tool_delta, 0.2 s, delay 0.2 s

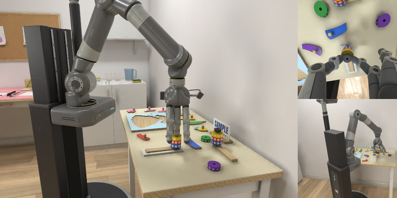R 108 299 757, 0 100 0, -5 0 -100, 22, tips 0 -24 175, 30 99 175, 0 21 178, -30 96 176. Base. Camera 396, 0 23 97, 100 1 0

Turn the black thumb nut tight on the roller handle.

R499499500500500597485t500508497i500500500m500487496r500500500 B500500500
